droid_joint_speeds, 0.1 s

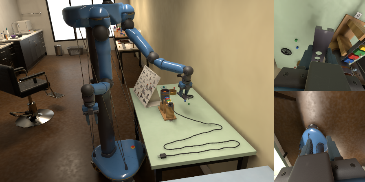R joints 80 -6 117 0 -111 -25, 133 -521 187, 0 0 -100, -82 -58 0, 40. L joints -18 41 46 -8 -99 -32, 594 81 173, -17 20 -96, -77 -64 0, 37. Torso joints 833. Base. Camera 856 -1460 886, -36 84 -40, 93 38 -5

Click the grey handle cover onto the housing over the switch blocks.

[-0.02, 0.02, -0.04, -0.01, 0.01, 0.01, 0.57, -0.01, 0.05, -0.09, 0.00, 0.04, 0.02, 1.00, 0.000, 0.000, 0.000, 0.00]
